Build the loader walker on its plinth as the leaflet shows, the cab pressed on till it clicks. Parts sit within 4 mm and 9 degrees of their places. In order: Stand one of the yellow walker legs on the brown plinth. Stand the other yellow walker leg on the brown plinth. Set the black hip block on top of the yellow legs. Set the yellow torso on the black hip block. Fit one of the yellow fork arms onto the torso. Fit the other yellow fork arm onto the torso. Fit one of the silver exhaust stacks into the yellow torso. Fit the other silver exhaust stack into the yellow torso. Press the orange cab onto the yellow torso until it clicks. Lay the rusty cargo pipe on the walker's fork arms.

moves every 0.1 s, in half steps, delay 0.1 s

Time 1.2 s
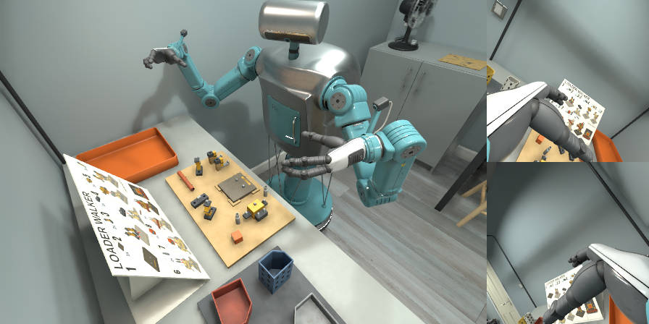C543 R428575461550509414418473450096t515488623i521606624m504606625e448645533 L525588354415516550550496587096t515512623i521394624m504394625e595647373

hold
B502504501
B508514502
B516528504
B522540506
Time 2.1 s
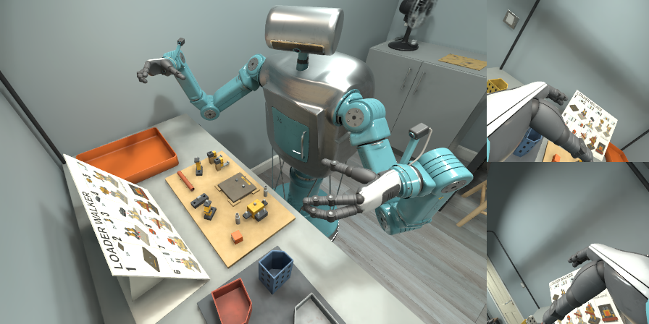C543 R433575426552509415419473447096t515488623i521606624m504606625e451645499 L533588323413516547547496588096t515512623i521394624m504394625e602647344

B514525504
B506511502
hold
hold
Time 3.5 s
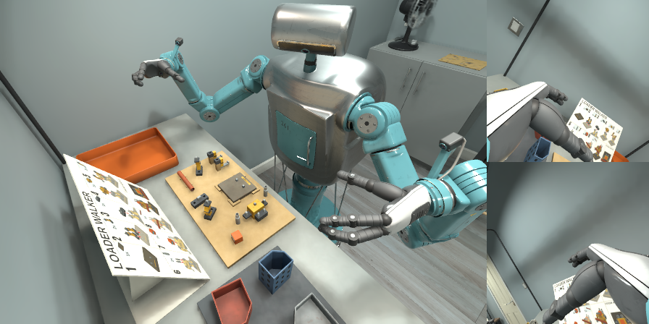C543 R435568418553509416420473447096t515488623i521606624m504606625e452635496 L535581316413516546546496588096t515512623i521394624m504394625e609638338

R501450502e505444515 L500450500e518444503
R500454500e508448512 L500454500e516448503
R500458500e507450510 L500458500e514452506
R498460501e509454510 L500460500e513454507
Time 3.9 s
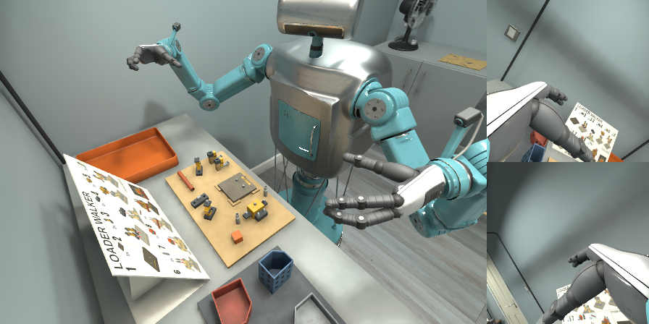C543 R435556418553509416420473447096t515488623i521606624m504606625e453623498 L536569316413516546547497588096t515512623i521394624m504394625e613627338

R500462500e509454510 L500462500e511456507
R499462498e509454510 L500460500e510454505
R499458498e507452508 L499456498e510452505
R498456501e506450506 L499456498e512450505
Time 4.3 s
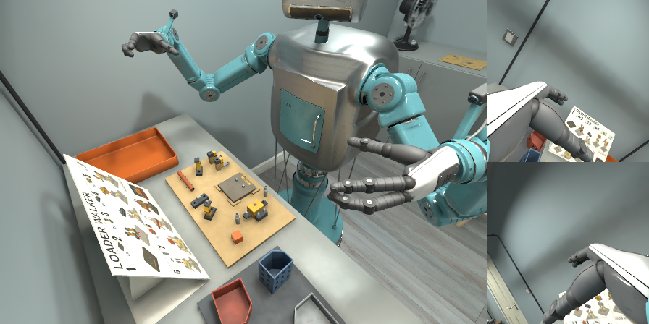C543 R435549418553509416420473447096t515488623i521606624m504606625e455613500 L535562316413517546547497588096t515512623i521394624m504394625e615616339

R498458501e507452508 L500460500e512452505
R499462498e507454508 L498462501e510456505
R497464499e507454508 L497462499e510454505
R497468499e511458507 L497468497502500499500e511458507
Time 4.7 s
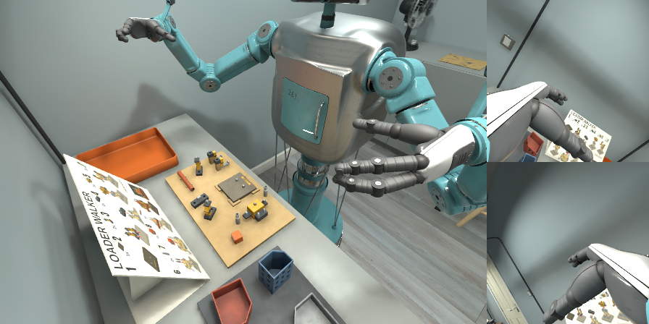C543 R434540418553509416420473447096t515488623i521606624m504606625e456603502 L535553315413516546547497588096t515512623i521394624m504394625e617606340

R497480499e511468509 L499480498e510468512
Re507484508 L499492498e509484508
R497500499 L497500499
hold
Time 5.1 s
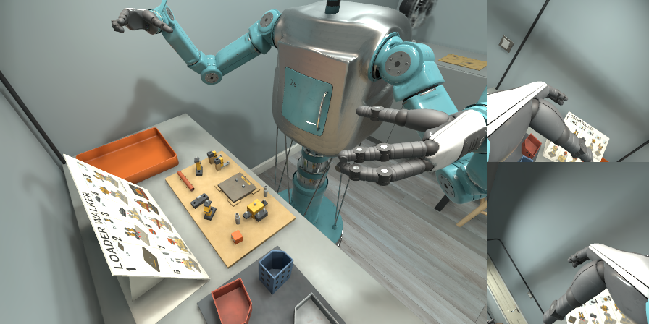C543 R434537418553509416420473447096t515488623i521606624m504606625e458599503 L535549315413516547547496588096t515512623i521394624m504394625e619602342

L500498500
hold
hold
Ri499500500m500493500
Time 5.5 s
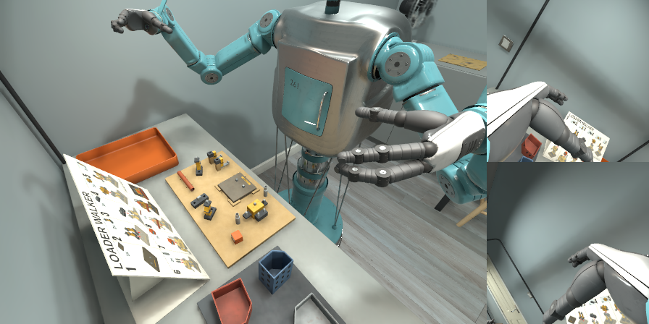C543 R434537418553509416420473447096t515488623i521606624m504606625e457599503 L535549315413516547547496588096t515512623i521394624m504394625e619602342

Ri497500500m500467494
Ri495500500m501445473
Ri495500500m502450457
Rm502473461
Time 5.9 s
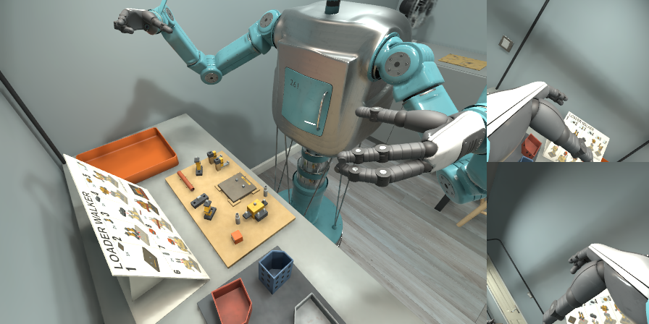C543 R434537418553509416420473447079t515488623i517605624m505559609e457599503 L535549315413516547547496588096t515512623i521394624m504394625e619602342

hold
Rm500497492
Rm500500495
hold
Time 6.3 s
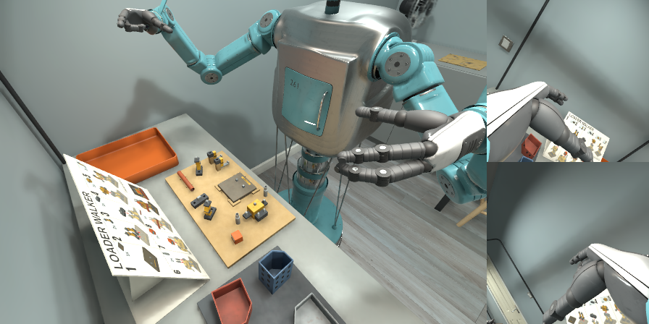C543 R434537418553509416420473447071t515488623i515605624m506543578e457599503 L535549315413516547547496588096t515512623i521394624m504394625e619602342

hold
Li499500500m500508500
Li497500500m500530494
Li495500500m501553474
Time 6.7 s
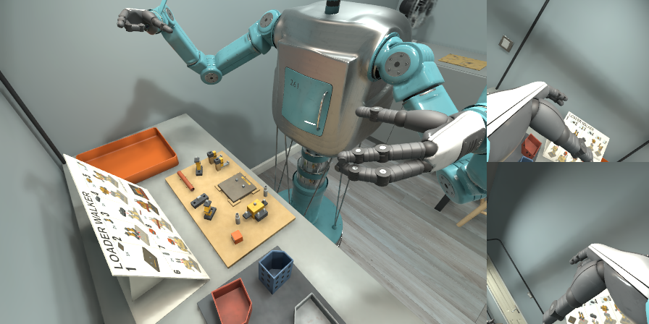C543 R434537418553509416420473447072t515488623i515605624m506544575e457599503 L535549315413516547547496588096t515512623i520394624m504406624e619602342

Li495500500m502550454
Lm501529458
hold
Lm501501492
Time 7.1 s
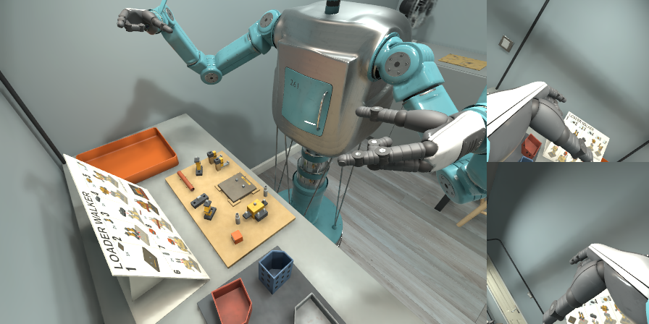C543 R434537418553509416420473447072t515488623i515605624m506544575e457599503 L535549315413516547547496588072t515512623i515395624m506456577e619602342

hold
Lm500500499
R502508499503500501500t500504501i500491502 L497506503499500498500t500496501i500509502
R506530498506502505500t500509502i500485502 L488526510501500496500t500491502i500515502
R508552500509504510500t500511501i500484501 L478548515499500490500t500489501i500516501
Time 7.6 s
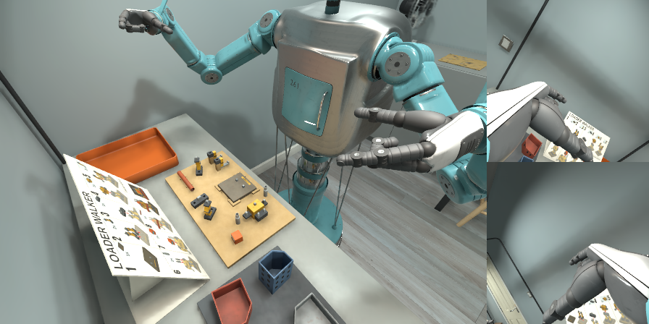C543 R435541418552512415420473447060t515494625i515593626m506544575e458600504 L533553316413518547546495588060t515506625i515407626m506456574e619603342

R510564499519506521500t500513500i500489500 L469562522495498478500t500487500i500511500
R514568498529508533500t500510500i500490500 L464568526490496468500t500490500i500510500
R516566497532508542500t500511500i500490500 L461574529482494462500t500489500i500510500
R516562497533506551500t500511500i500496500 L459576530475492460500t500488500i500504500
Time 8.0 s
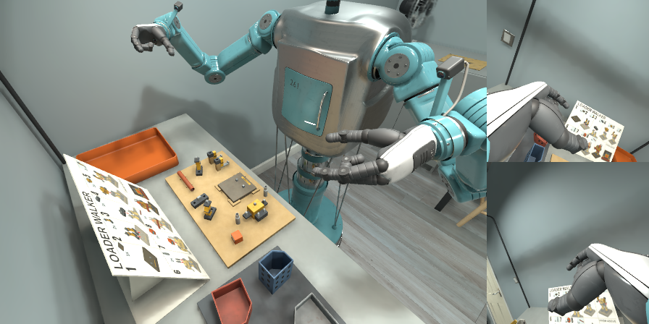C543 R437554417543537417424465445042t515506625i515581626m506544575e460601511 L527567321418539542543493590042t515494625i515419626m506456574e622602342

R516562497532504555500t500506500i500499500 L459580530473492460500t500494500i500501500
R515562495532502555500t500512499i501485498m500500498 L458582532472494463500t500488499i501515498m500500498
R515564495531500553500t499500500i500498500m500500499 L455588535475496466500t500500499i500502500m501500500e473490481
R515564495531496553500t500504500i500496500 L453592536478494469500t500499500m500500501e454510487
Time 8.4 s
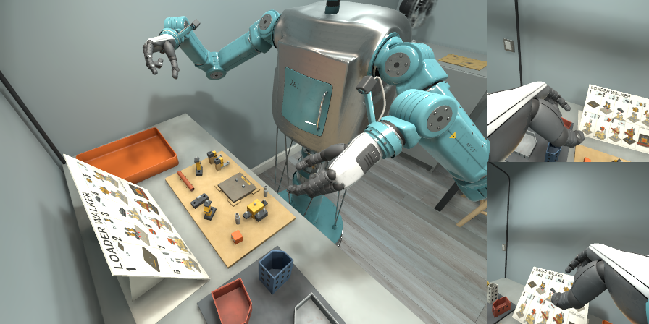C543 R439571417516570431442450435028t515516624i516574625m506544573e461599516 L517588328433569526537500593028t515484624i515426625m507456574e620597338

R517568495531494553500t500499500i499506500m500500501 L450596535481494472500m500500501e439528498
R517570495531492551500 L450596535483494474500i500498500
R519574494532490549500t500499500i500503500 L454590533486492477500
R517576495534488548500 L459582530491492480500
